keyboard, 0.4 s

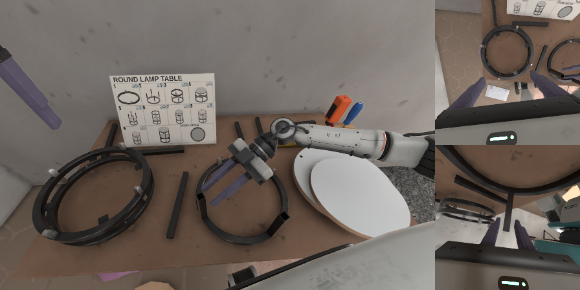R -18 426 212, -74 50 -44, 51 1 -86, 40. L -373 192 221, 0 100 0, 96 0 29, 128. Base. Head -17 47. Camera 1166, 0 73 68, 100 0 0

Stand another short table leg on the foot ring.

R> d28 r11 w54 i14 q2 l2 x3
